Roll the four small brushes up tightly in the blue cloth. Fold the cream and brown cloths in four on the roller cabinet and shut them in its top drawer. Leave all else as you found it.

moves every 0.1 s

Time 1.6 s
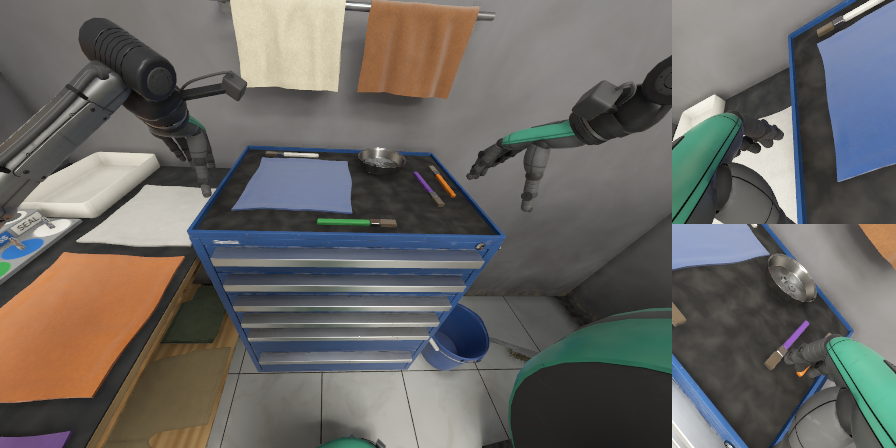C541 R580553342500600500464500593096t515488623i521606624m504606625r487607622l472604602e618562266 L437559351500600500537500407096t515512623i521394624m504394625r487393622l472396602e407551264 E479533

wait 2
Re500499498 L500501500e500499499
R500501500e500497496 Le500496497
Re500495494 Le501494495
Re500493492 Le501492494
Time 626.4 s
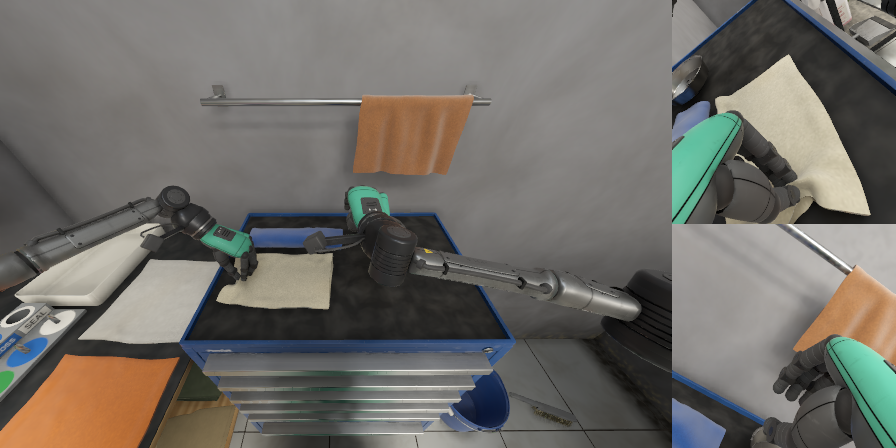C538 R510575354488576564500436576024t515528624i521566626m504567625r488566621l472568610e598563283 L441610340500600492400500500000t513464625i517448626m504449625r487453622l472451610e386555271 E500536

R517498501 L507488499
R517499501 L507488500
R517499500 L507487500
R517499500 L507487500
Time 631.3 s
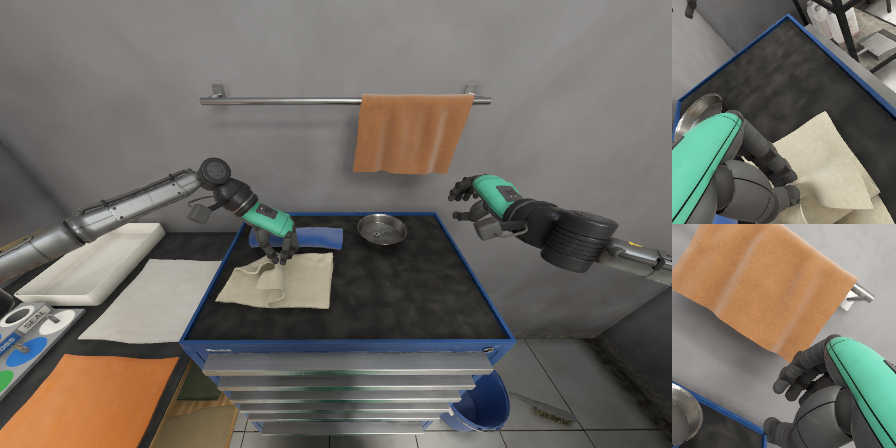C538 R568569355488576564500435576024t515528624i521566626m504567625r488566621l472568610e627541239 L466596339500600491400500501000t513464625i517448626m504449625r487453622l472451610e394552281 E500536

L484497500
L484498500
L484500501
L484501501
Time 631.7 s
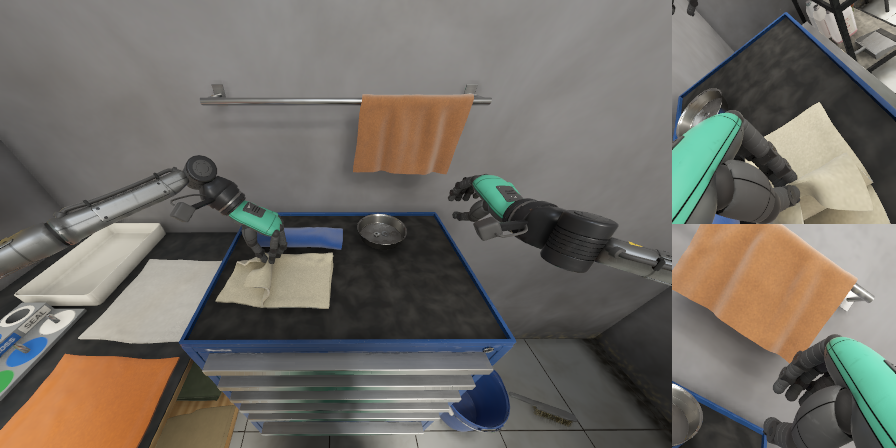C538 R568569355488576564500435576024t515528624i521566626m504567625r488566621l472568610e627541239 L460595339500600491400500501000t513464625i517448626m504449625r487453622l472451610e391552278 E500536

L483503502
L484503502
L484504501
L485505501
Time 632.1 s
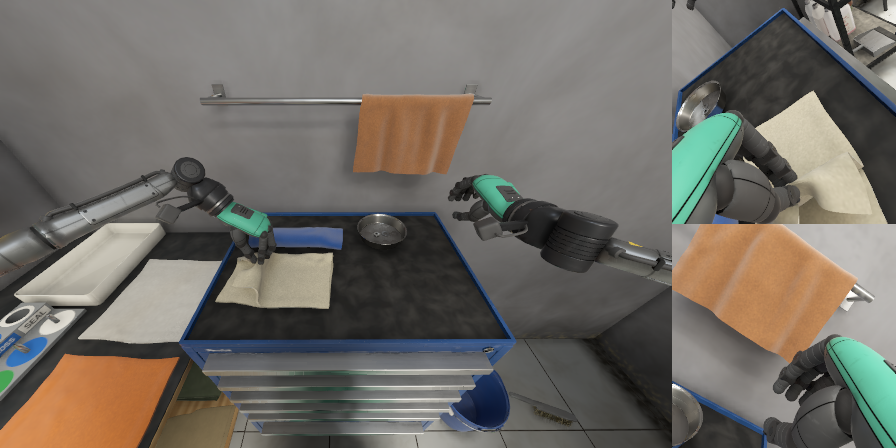C538 R568569355488576564500435576024t515528624i521566626m504567625r488566621l472568610e627541239 L453597340500600491400500501000t513464625i517448626m504449625r487453622l472451610e389552276 E500536

L487507501
L488508501
L488508501
L488508501
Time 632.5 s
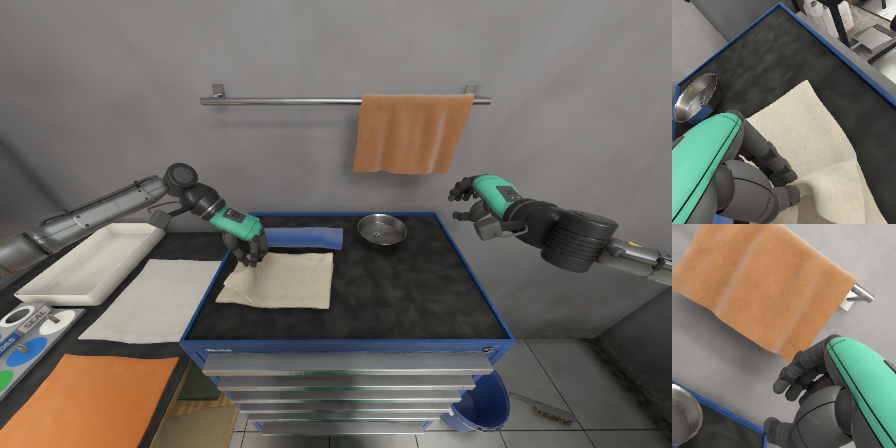C538 R568569355488576564500435576024t515528624i521566626m504567625r488566621l472568610e627541239 L448600340500600491400500501000t513464625i517448626m504449625r487453622l472451610e388553275 E500536

L489508501
L490509501
L491508501
L492508501
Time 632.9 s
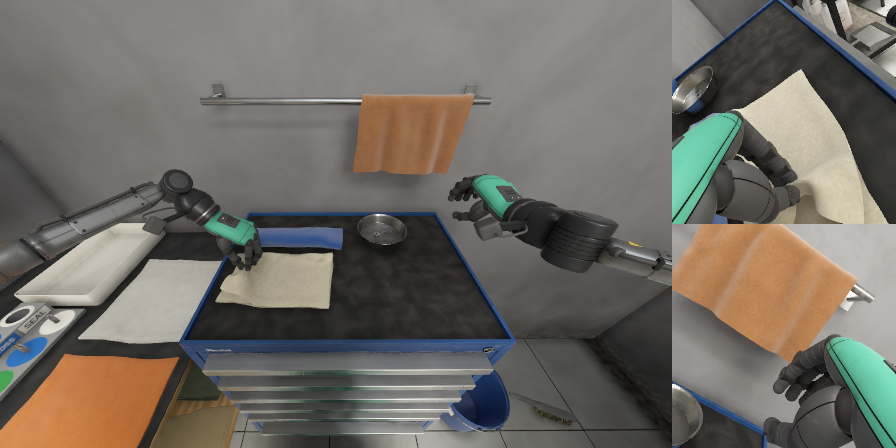C538 R568569355488576564500435576024t515528624i521566626m504567625r488566621l472568610e627541239 L444604341500600491400500501000t513464625i517448626m504449625r487453622l472451610e387554273 E500536

L493508500
L494508500e498498497
L495508500
L495507501
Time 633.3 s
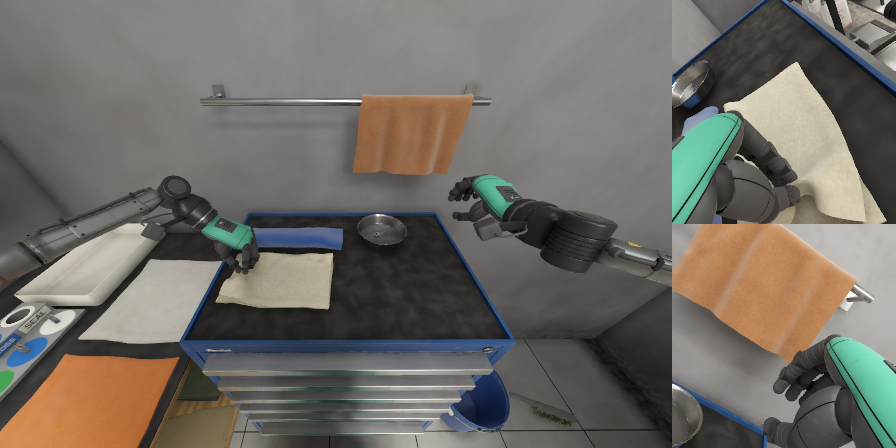C538 R568569355488576564500435576024t515528624i521566626m504567625r488566621l472568610e627541240 L442607341500600491400500501000t513464625i517448626m504449625r487453622l472451610e387554273 E500536

L495508500
L495508500
L495508500
L494508501
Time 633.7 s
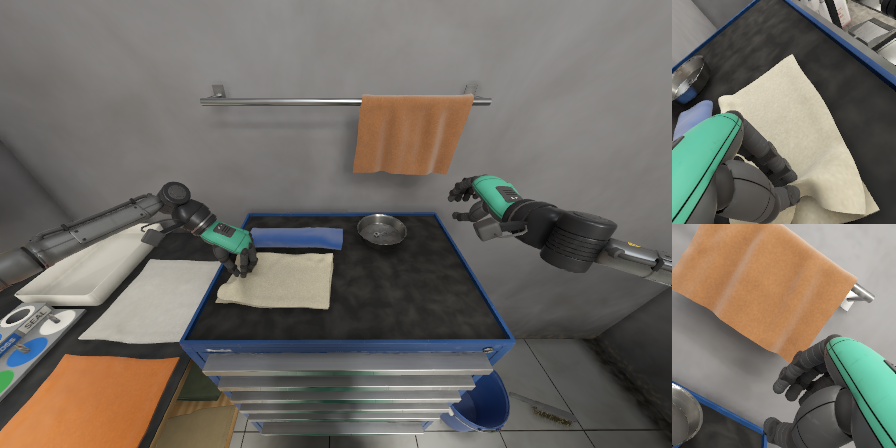C538 R568569355488576564500435576024t515528624i521566626m504567625r488566621l472568610e627541239 L440610341500600491400500501000t513464625i517448626m504449625r487453622l472451610e387555272 E500536

L494507501
L495507500
L497505500
hold
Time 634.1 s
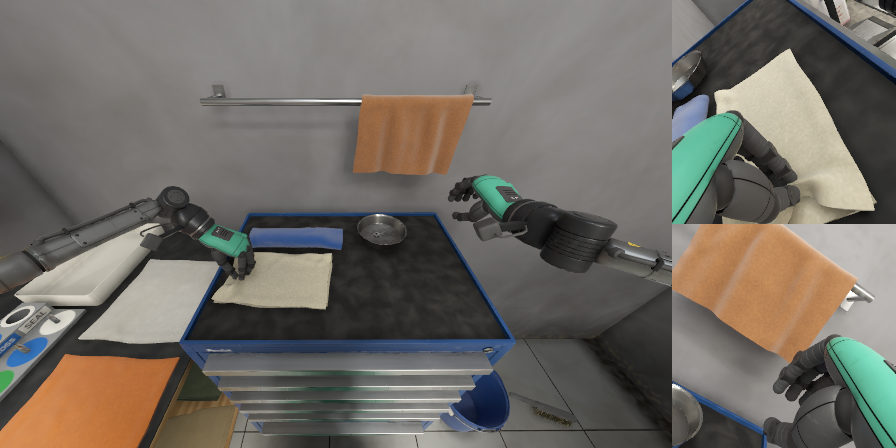C538 R568569355488576564500435576024t515528624i521566626m504567625r488566621l472568610e627541240 L438613341500600491400500501000t513464625i517448626m504449625r487453622l472451610e387556272 E500536

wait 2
Lt504477491i502513495m500503498r500498500l500499500
Lt503491496i503502499m500495500r499490501l499493500
Lt502506499i502488500m500486500r500485501l499481501
Lt501512500i502483500m500489500r500483500l500480500
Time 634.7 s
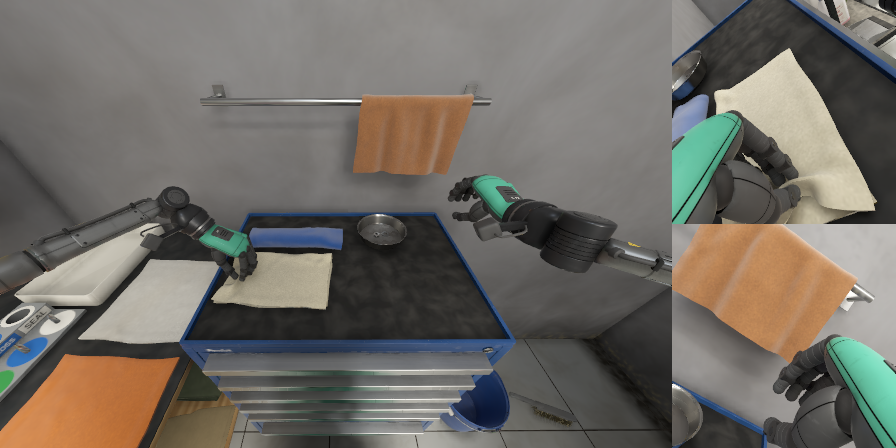C538 R568569355488576564500435576024t515528624i521566626m504567625r488566621l472568610e627541239 L438613341500600491400500501008t515465624i520443626m504440625r487442622l471439610e387556272 E500536

Lt501514500i502483499m500487500r501489500l501487499
Lt500509500i501490499r501492499l502494499
Lt500503500i501497500r500495500
Ll500498500
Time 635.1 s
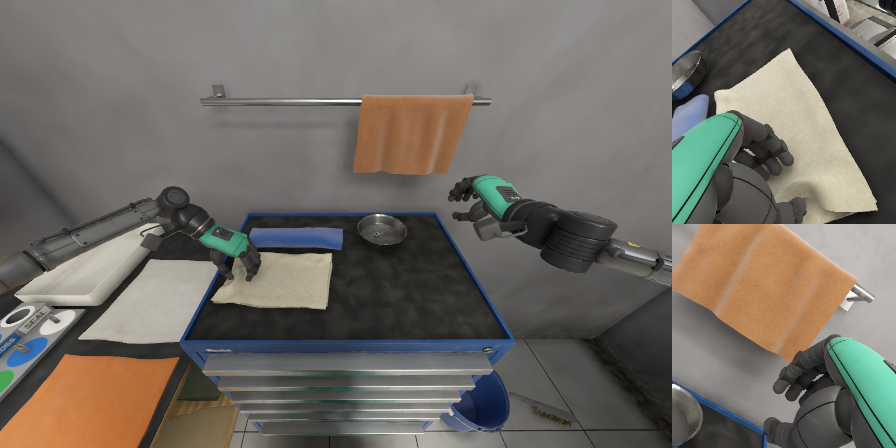C538 R568569355488576564500435576024t515528624i521566626m504567625r488566621l472568610e627541240 L438613341500600491400500501031t515476624i521430625m504431625r488431622l473429609e387556272 E500536

Li500501500l500499500
Lt500499500
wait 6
L500495500
L500490500
L499486500
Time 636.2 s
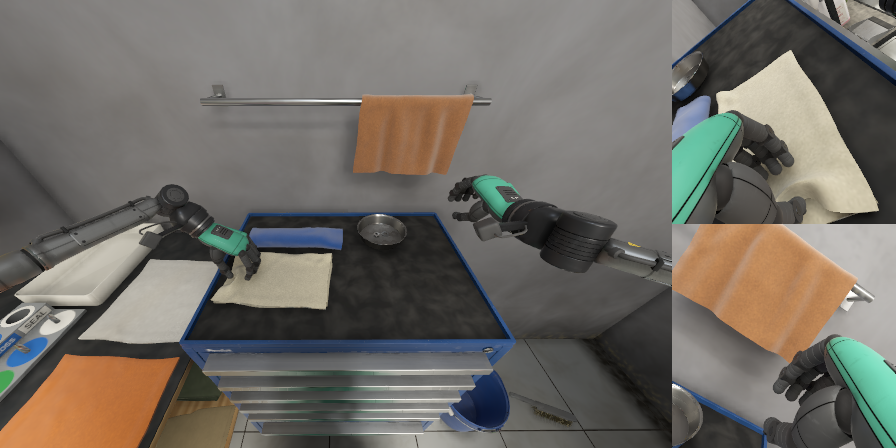C538 R568569355488576564500435576024t515528624i521566626m504567625r488566621l472568610e627541239 L438611341500600491400500501030t515476624i521431625m504431625r487430622l473428609e387555272 E500536

L499487500
L499487501501499500500
L500487501
L500487501
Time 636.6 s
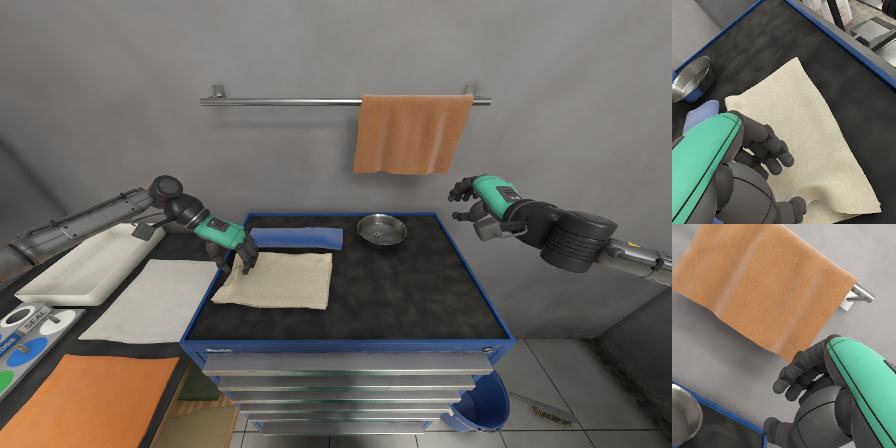C538 R568569355488576564500435576024t515528624i521566626m504567625r488566621l472568610e627541239 L438606342500600492400500500030t515476624i521431625m504431625r487430622l473428609e386554272 E500536

L500488500
L499492500
hold
L500499500
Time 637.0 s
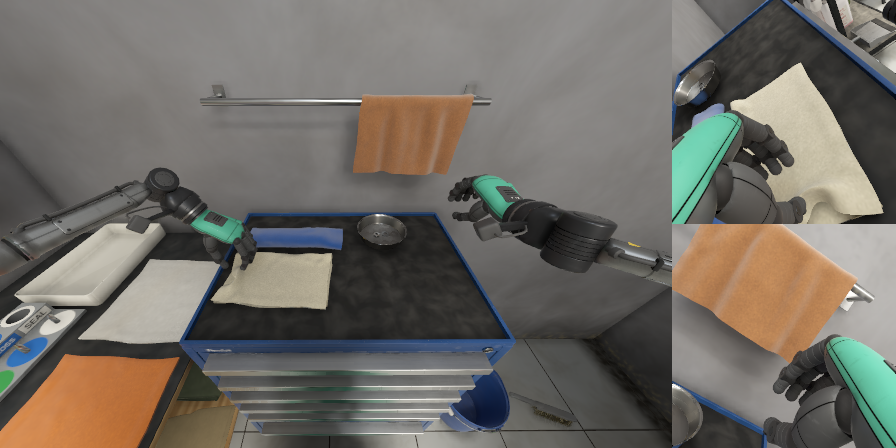C538 R568569355488576564500435576024t515528624i521566626m504567625r488566621l472568610e627541240 L438603342500600492400500500030t515476624i521431625m504431625r487430622l473428609e386553272 E500536

hold
hold
R489502495497494499500t500494500i500505500m500505500r500506500l500506500 L503500502t500506500i500494500m500494500r500494500l500494500
R478506490493488497500t500489500i500511500m500510500r500511500l500511500 L506499505t500512500i500489500m500489500r500489500l500490500
R472507487491484496500t500484500i500516500m500515500r500515500l500514500 L507499507t500516500i500484500m500484500r500485500l500484500
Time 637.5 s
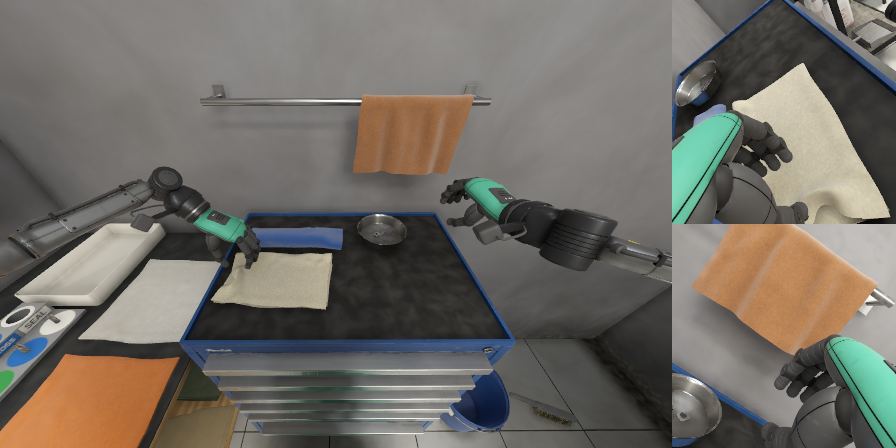C538 R562571353484580558490440580038t515520625i521574626m504574625r488574622l472576610e627541240 L439602343500600492400500500045t515483625i521423625m504423625r487423622l472421610e387553273 E500536

R472507488491484496500t500482500i500517500m500516500r500516500l501514500 L507499507t500515500i500485500m500485500r500487500
R472507488492484496500i500513500m500513500r500513500l501510499 L507499506r500490500
R471507488492484497500 L507499506i500496500l500496499
R471507487491484497500l500504499 L507499506
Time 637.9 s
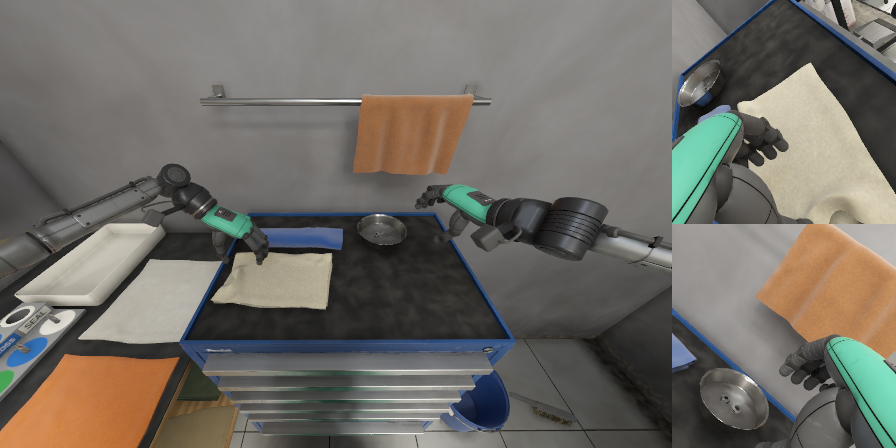C538 R551574347476587544470451581068t514505625i521589626m504589625r488589622l474586610e627542243 L442602346500600492400500500070t515495625i521411625m504411625r487411622l472410609e389553276 E500536

R472507488491484496500 L507499506
R472508488491484496500 L507499506
R471508488492483496500 L507499507
R471509488491484496500e493501523 L507499507
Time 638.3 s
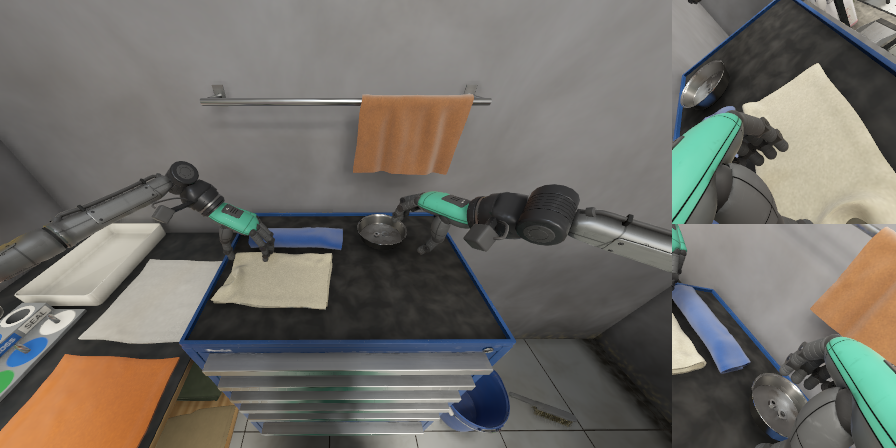C538 R539578342473592527449463577069t514505625i521589626m504589625r488589622l473590609e625544250 L445602348500600491400500500070t515496625i521411625m504411625r487410622l472409609e392554278 E500536

R471508488491484496500e492502524 L507499506e506497507
R471508489492484496500 L507499506
R469509489493484496500 L507499506500500500500
R467511490495483495500 L507500506
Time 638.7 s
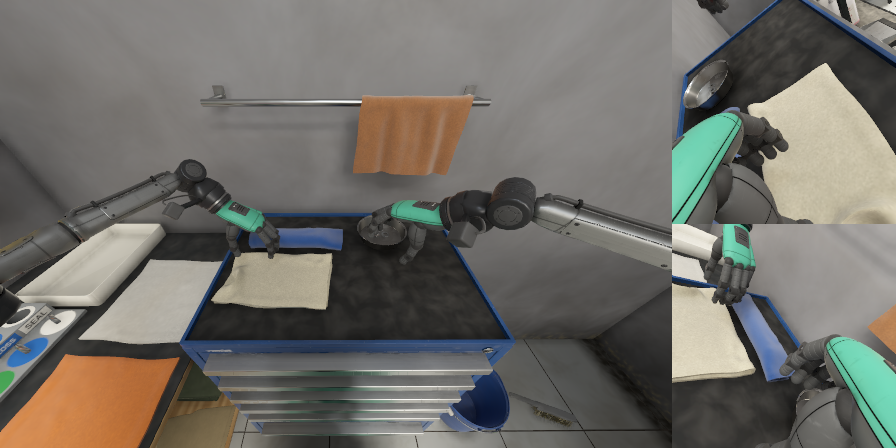C538 R526582337475596511431474567069t514505625i521589626m504589625r488590622l473590609e621546260 L448602351500600491400500500070t515496625i521411625m504410625r487410622l472409609e394553281 E500536

R465511491497483494500 L507499506
R464511492498483494500 L506499506
R463512493498483494500 L507500505
R463512493498483495500 L506501504
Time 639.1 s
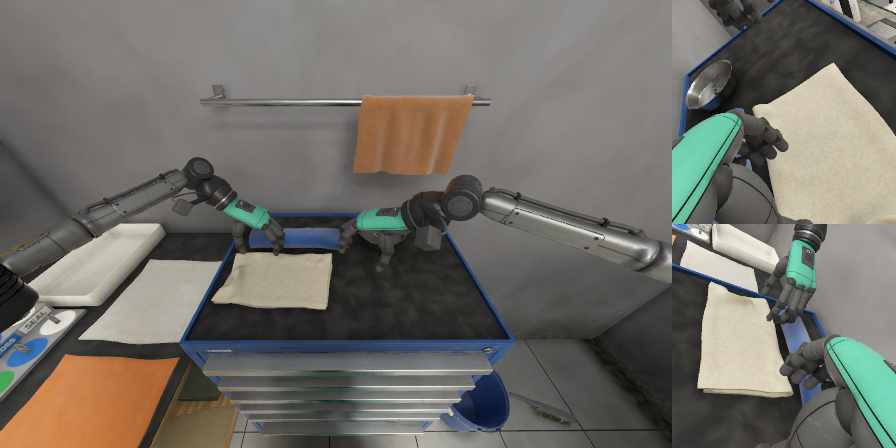C538 R512587333481598502415483549069t514505625i521589626m504589625r488590622l473590609e613550273 L451602353500600491400500500070t515496625i521411625m504410625r487410622l472409609e397554284 E500536

R463513492498483495500e472504531 L506501503
R463512492498483494500 L506502501
R463512492498483494500 L506502501
R463512492498483494500 L506503500
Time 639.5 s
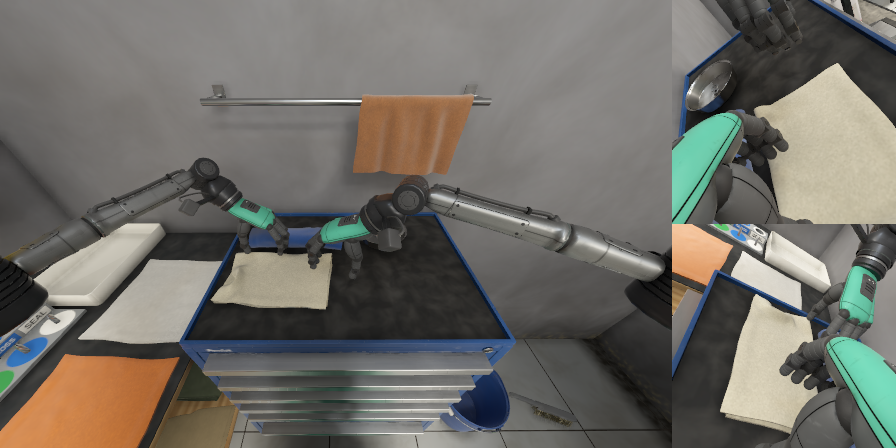C538 R497592330490599495404492527069t514505625i521589626m504589625r488590622l473590609e600552286 L453603354500600491400500500070t515496625i521411625m504410625r487410622l472409609e398554285 E500536

R464512493499483494500 L506503501
R465512494499483495500 L506503501
R467511495498485495500 L506502501
R471511496499490497500 L506502500
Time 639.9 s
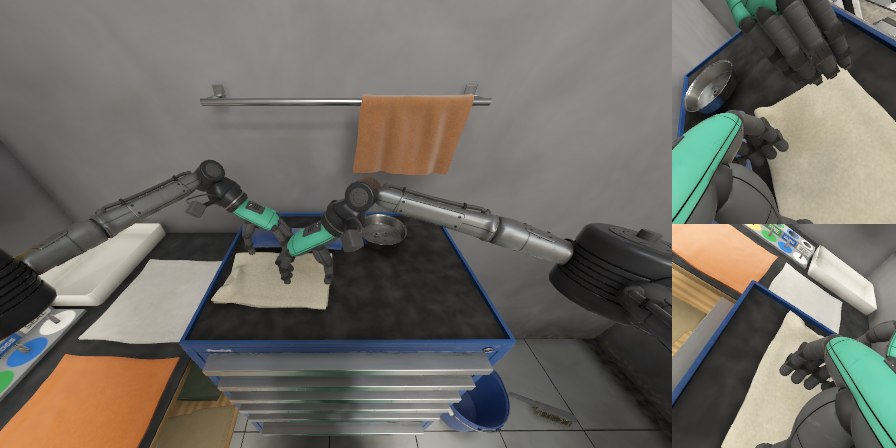C538 R484597328499600491400500505069t514505625i521589626m504589625r488590622l473590609e584554295 L455604354500600491400500500070t515496625i521411625m504410625r487410622l472409609e400555286 E500536

R474509498500495499500 L506503500
R478509500e480501507 L506503500
R480508502 L507503501
R481508502501499500500 L506502501
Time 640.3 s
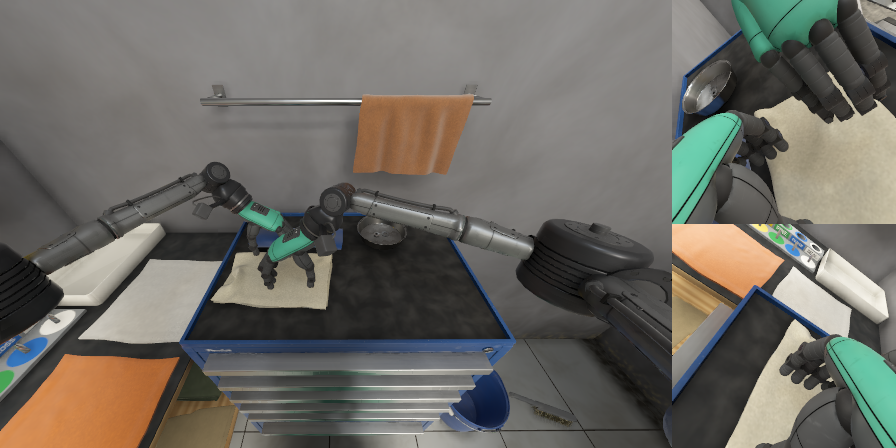C538 R475601328500600491400500503069t514505625i521589626m504589625r488590622l473590609e575555298 L458605355500600491400500500070t515496625i521411625m504410625r487410622l472409609e401555286 E500536

R480509502 L506502501
R480509502 L506502501
R480509502 L506503500
R480508502500499501500 L506503500
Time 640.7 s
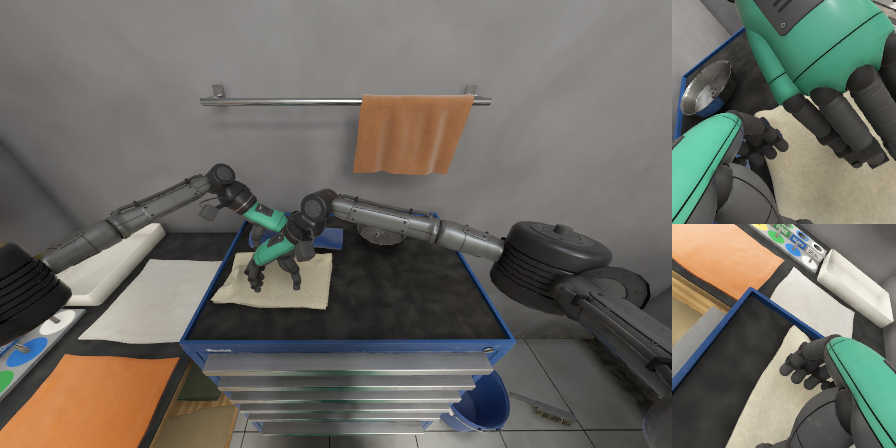C538 R466605329500600491400500502069t514505625i521589626m504589625r488590622l473590609e567557300 L460606355500600491400500500070t515496625i521411625m504410625r487410622l472409609e402556287 E500536

R481508502 L506502500
R488505501 L504501501
hold
hold
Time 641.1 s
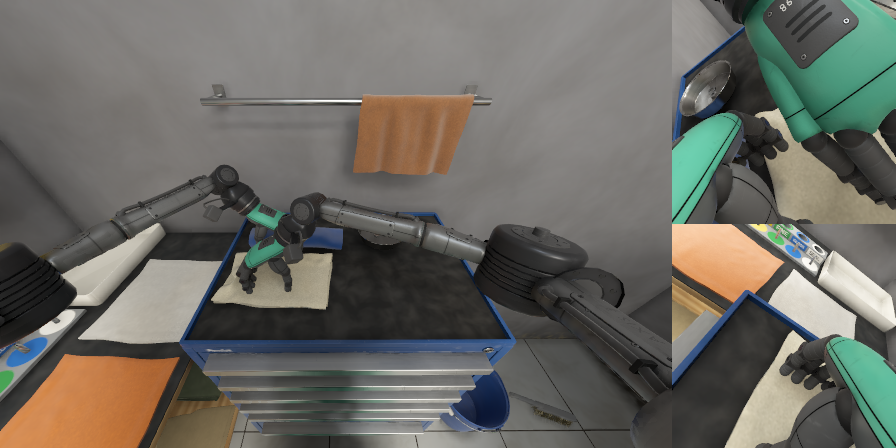C538 R462607329499600491400499501069t514505625i521589626m504589625r488590622l473590609e562558300 L462607355500600491400500500070t515496625i521411625m504410625r487410622l472409609e404556288 E500536

hold
hold
R500503500 L500504499
R499507500 L500507499
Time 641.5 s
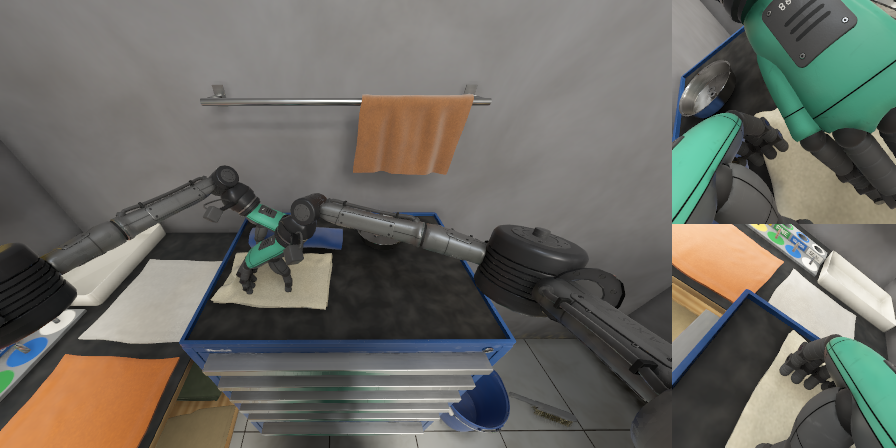C538 R462607329499600491400499501069t514505625i521589626m504589625r488590622l473590609e562558300 L462608355500600491400500500070t515496625i521411625m504410625r487410622l472409609e403556288 E500536

R499510501500500499500 L500509499
R499510501 L501509500
R500509501 L501509500
R500509500501500500500 L500509499
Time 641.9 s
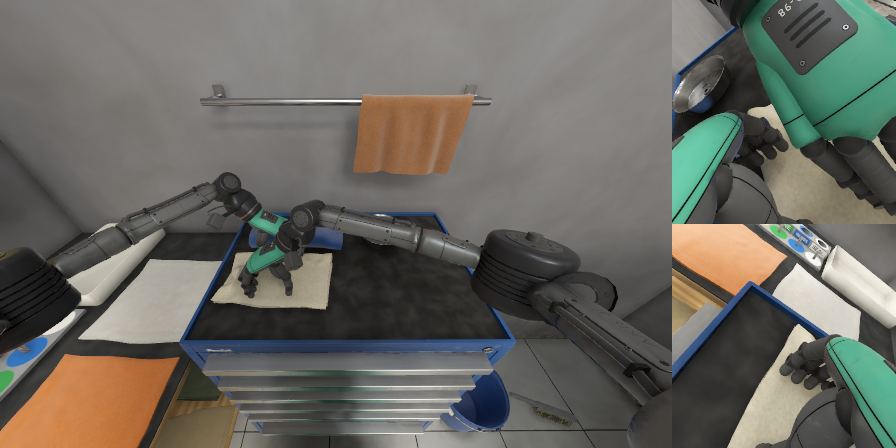C538 R462611330500600491400500501069t514505625i521589626m504589625r488590622l473590609e561560299 L462612355500600491400500500070t515496625i521411625m504410625r487410622l472409609e404558288 E500536

R500509500 L500509499e500500500
R500509500 L500508499
R500505500 L500504500
hold
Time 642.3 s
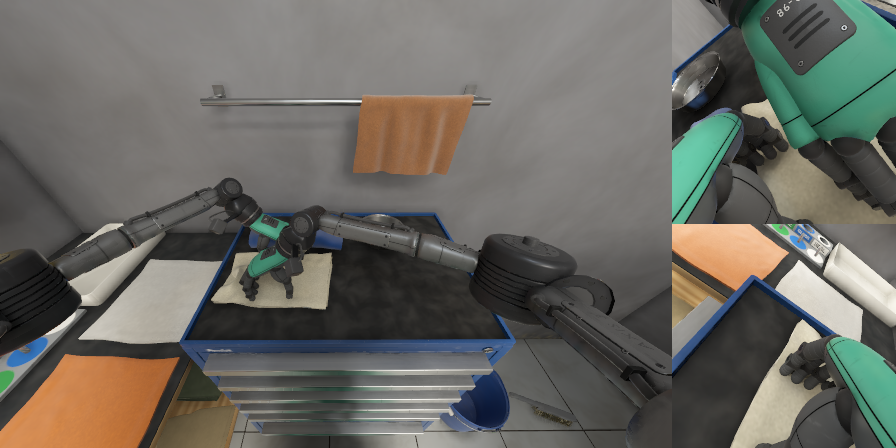C538 R462614330500600492400500501069t515505625i521589626m504589625r488589622l473590609e560561299 L462614355500600491400500500070t515496625i521411625m504410625r487410622l472409609e404558288 E500536

R500501500
Rt501500500
hold
Rt501499500 L500501500
R500502500 L500502500m500500501
hold
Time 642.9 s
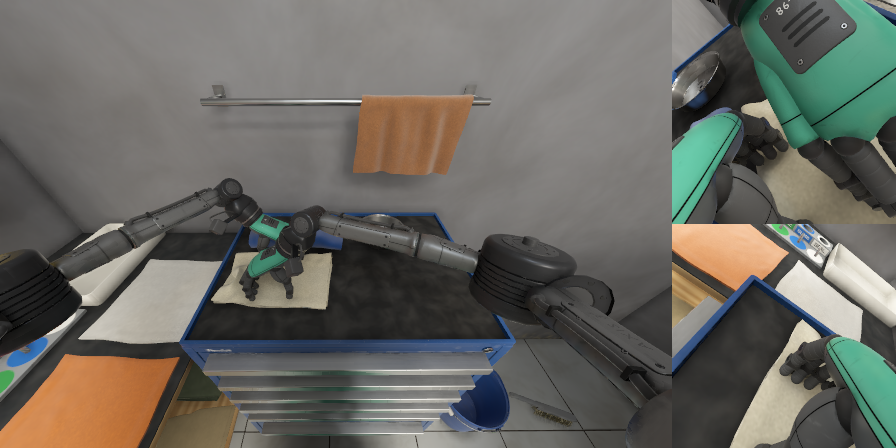C538 R462614330500600492400500501070t515504625i521589626m504589625r488589622l473590609e560561299 L462615355500600491400500500070t515496625i521411625m504411625r487410622l472409609e404559288 E500536

Rm500501501 L500502500
hold
Ri500500499
hold
Rt500500499
hold
Rt500502500i500495500m500498500r500497500l500498500 Lt500498500i500503500m500503500r500502500l500503501
Rt500507501i500493501m500495500r500495500l500495500 Lt500495500i500505500m500505500r500504500l500505501
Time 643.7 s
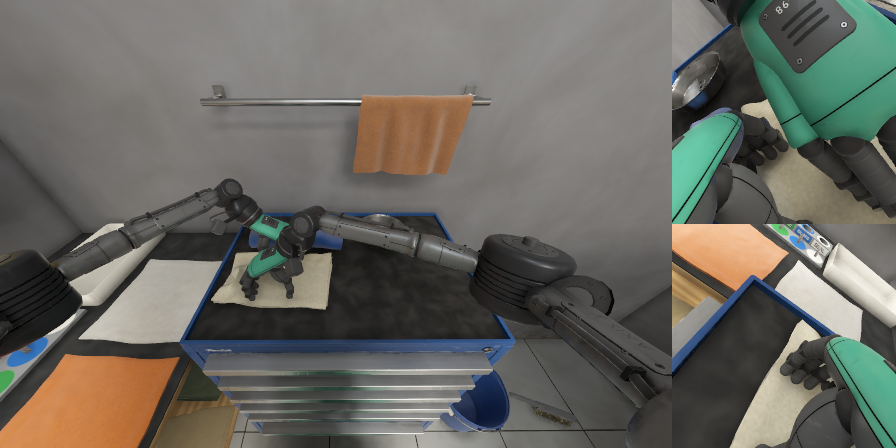C538 R462614330500600492400500501069t515504624i521589625m504589625r488589622l473590609e560562299 L462615355500600491400500500070t515496624i521411625m504411626r487411622l472410609e404559288 E500536

R501503500i500493501r500495500l500496500 L500502500i500505500l500504500
Ri500494500m500495500r500495500l499500499 L500503500i500506500m500505500r500504500l500502499
Ri500495500m500495500r500495500 Lt500496500i500505500m500505500r500504500l499498499
Rt500503500i500495500m500495500r500495500l499503498 Lt500496500i500505500m500505500r500505500l499497498
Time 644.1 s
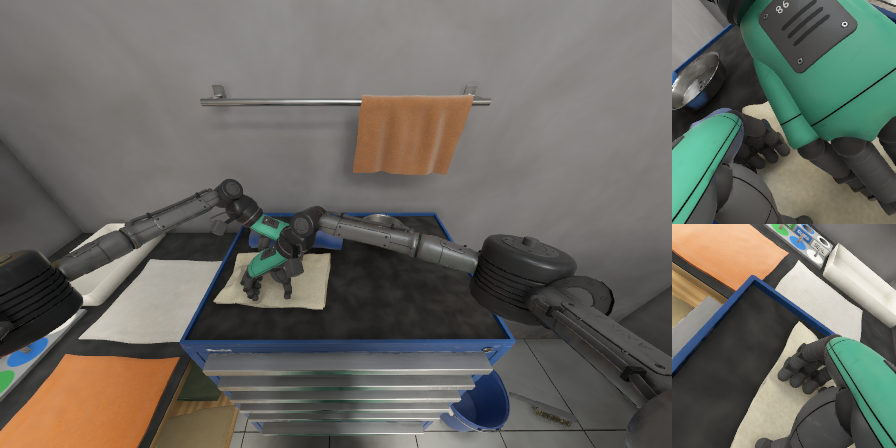C538 R462614330500600492400500501058t515509625i521581625m504583625r488583622l474582611e560562299 L462615355500600492400500500060t515492624i521418625m504416625r487415622l473417611e404559288 E500536

Ri500495500m500495500r500495500l499508498 Lt500495500i500505500m500505500r500505500l499492498
Rt500504500i500495500m500495500r500495500 L499503500t500495500i500505500m500505500r500505500
Ri500495500m500495500r500495500 Lt500495500i500505500m500505500r500505500
Rt500504500i500495500m500495500r500495500 Lt500495500i500505500m500505500r500505500
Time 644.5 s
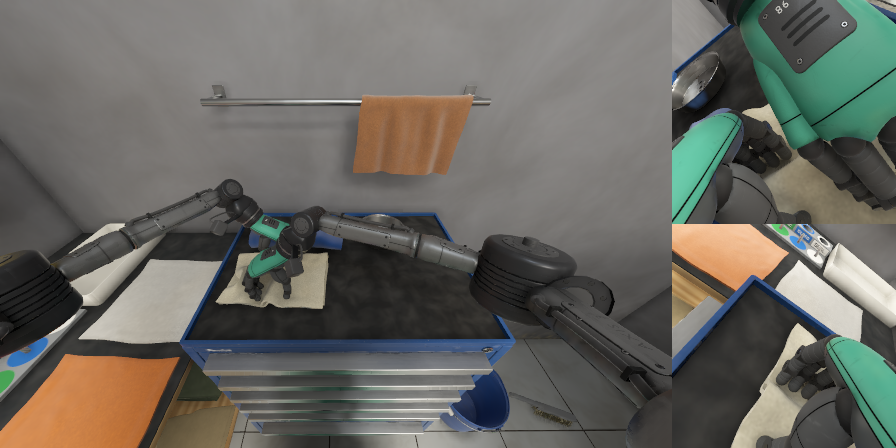C538 R462614330500600492400500501050t515511625i521576625m504577625r488577622l473590609e560562299 L462615355500600492400500500050t515488624i521423625m504422625r487421622l472410609e404559288 E500536

Rt500504500i500495500m500495500r500495500 Lt500495500i500505500m500505500r500506500
Rt500505500i500495500m500496500r500495500 Li500505500m500505500r500506500
Rt500505500i500495500m500496501r500495500 L499503500t500496500i500505500m500505500r500506500
Rt500505500i500495500m500496501r500495500 Lt500496500i500505500m500504500r500506500
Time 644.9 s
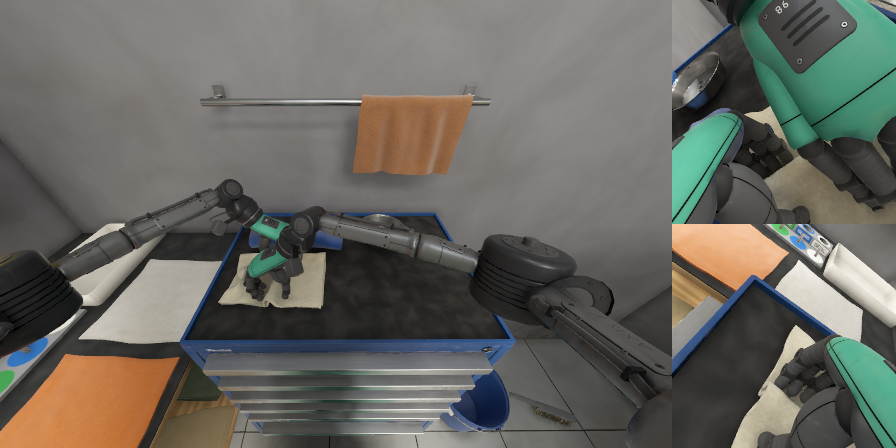C538 R462614330500600492400500501041t515515625i521571625m504572625r488571622l472590609e560562299 L462615355500600492400500500041t515484624i521428625m504428625r487428622l472410609e404559288 E500536

Rt500505500i500495500m500496501r500495500 Lt500496500i500505500m500504500r500506500
R500503500t500505500i500495500m500495500r500495500 Lt500495500i500505500m500504501r500506499
Rt500506500i500495500m500495500r500495500 Lt500495500i500505500m500504501r500506499
Rt500506500i500494500m500495500r500495500 Lt500495500i500506500m500504501r500506500
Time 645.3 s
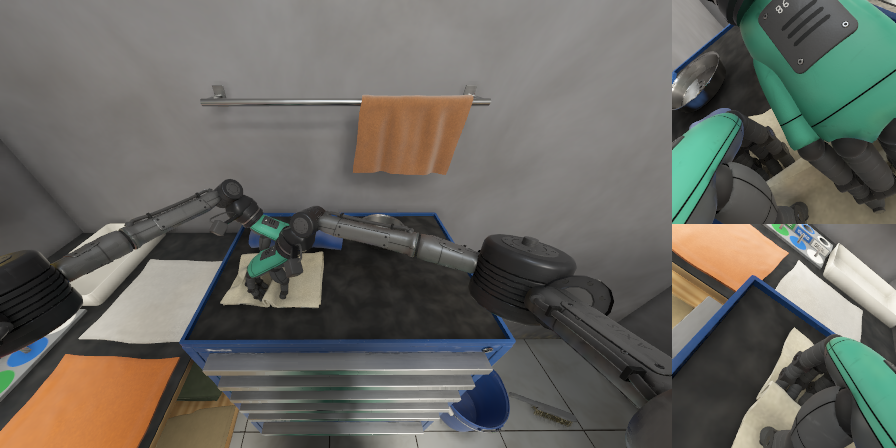C538 R462614330500600492400500501031t515520625i521565626m504566625r488565622l472590609e560562299 L462615355500600492400500500032t515480625i521434626m504433625r487435621l472410609e404559288 E500536

Rt500506500i500494500m500495500r500495500 Lt500495500i500506500m500505500
Rt500506500i500494500m500495500r500495500 Lt500495500i500506500m500505500r500505500
Rt500507499i500494499m500495500r500494500 Lt500495500i500506500m500505500r500506500
Rt500507499i500494499m500495500r500494500 Lt500494499i500507499m500505500r500506500
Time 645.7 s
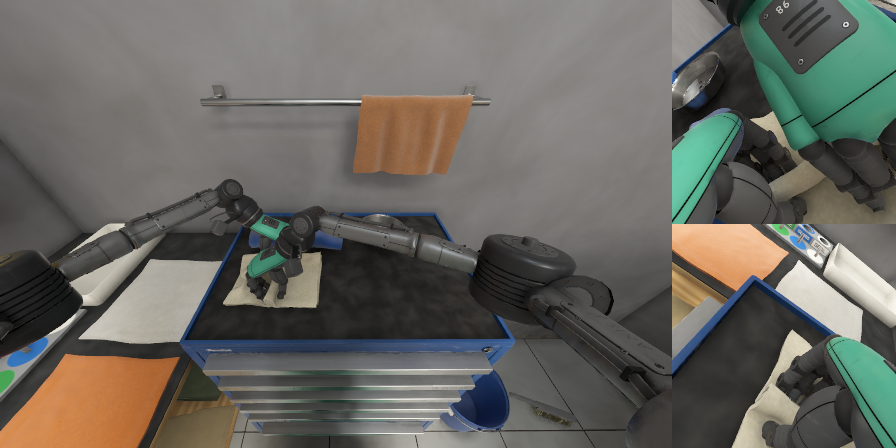C538 R462614330500600492400500501019t514525625i521558626m504560625r488559622l472590609e560562299 L462615355500600492400500500021t515476625i521440626m504439625r487441622l472410609e404559288 E500536

Rt501507499i500494499m500495500r500494500 Lt500494499i500507499m500504500r500506500
R501502501i500495500m500495500r500494500 Lt500494499i500507499m500504500r500506500
Rt501503500i500495500m500495500r500494499 Lt500495500i500506500m500504500r500506500
R501503500t501501500i500494500m500495500r500494499 Li500506499m500504500r500506499
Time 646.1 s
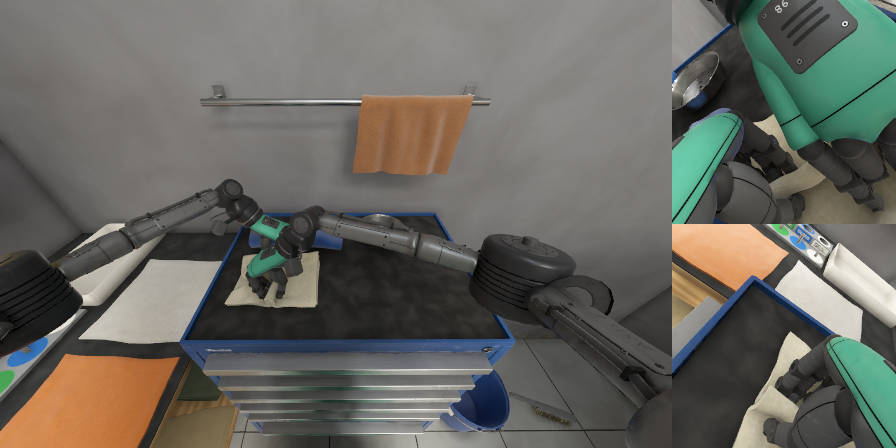C538 R462614330500600492400500501013t515527625i521555626m504556626r488552622l472590609e560561299 L462615355500600492400500500013t515472625i521445626m504444625r487448622l472410609e404559288 E500536

Ri500493499m500494500r500495499 Lt500495500i500507499m500504501r500505499
Ri500493498m500494499 Lt500498499i499505498m500504500
Rm500494499 Li499503499m500505500
Rt501511498i499496499m500498499 Lm500506499
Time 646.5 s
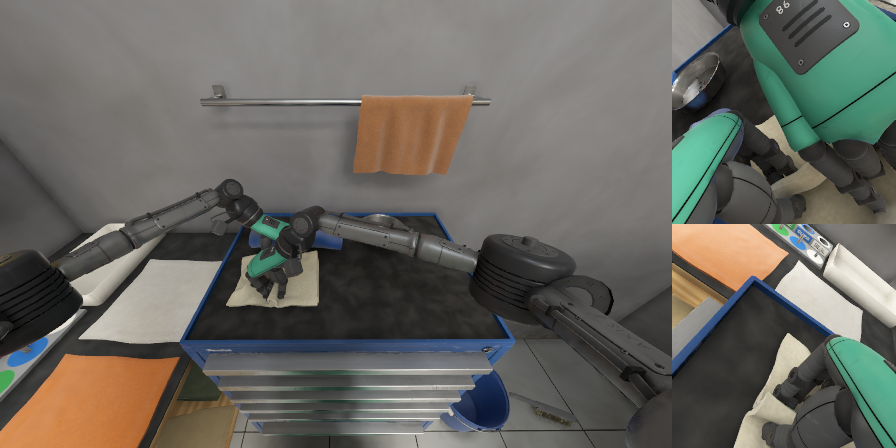C538 R462614330500600492400500501011t514523625i521548625m504551626r488549622l472590609e560562299 L462615355500600492400500500011t515474625i521447626m504448626r487452622l472410609e404559288 E500536

R501503501t502522494i499492497m500495497r500498500
Rt503532490i498487494m500493496l500499500 Lt500491498i500505498m500501499
Rt504531489i498485493 Lt501481495i499510496m500503497
Rl500499500 Lt502472491i499514494m500505496l501501500
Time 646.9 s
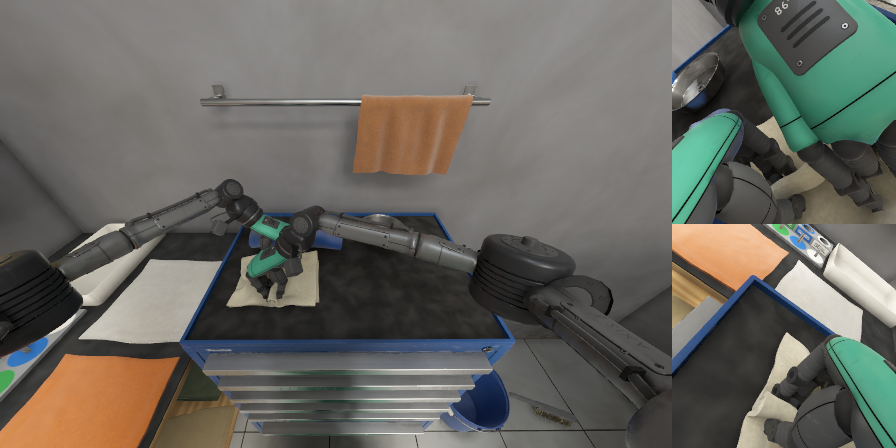C538 R462614330500600492400500501006t514528625i523548625m503551626r487548622l472589609e560562299 L462615355500600492400500500009t515472624i521448626m504450625r487452621l472410609e404559288 E500536

Rm501492496l500498501 Lt502472491i498515494m500506497
hold
Lm501507497l500502501
Rl501501500 Lt503474490i501516493m501508497
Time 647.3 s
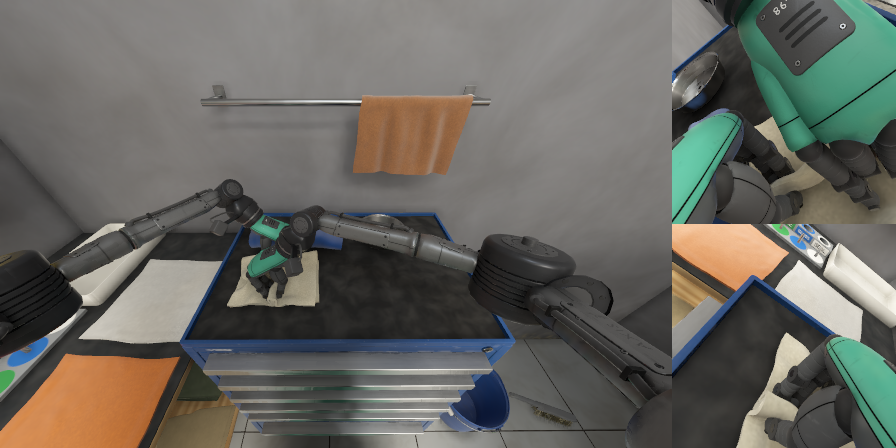C538 R462614330500600492400500501005t514529624i522549625m503551626r487548622l472588610e560562299 L462615355500600491400500500006t514469624i518448626m504449625r487452621l473411609e404559288 E500536

Li501517493
Ll500499500
Lt502473490i495514494
Lt502472490i493513494m501509496
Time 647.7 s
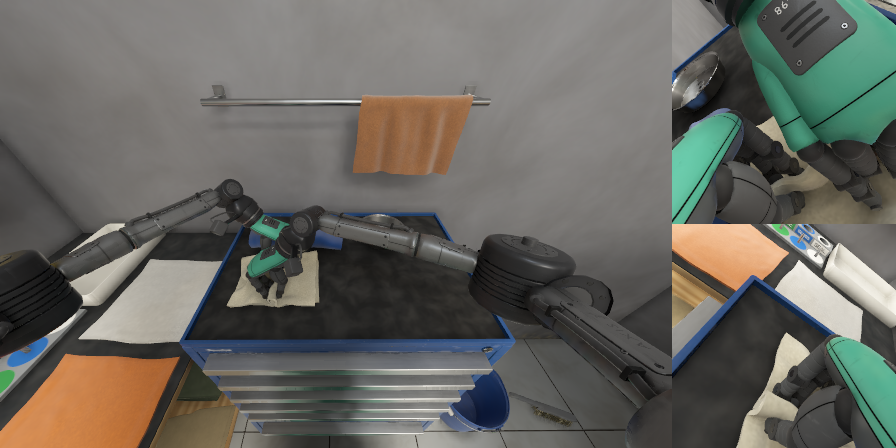C538 R462614330500600492400500501005t514529624i522549625m503551625r487548622l473588610e560562299 L462615355500600492400500500005t516470625i527452625m504450625r487453621l472412610e404559288 E500536

hold
hold
Lt502472489i494515493m500509496
Li495516493
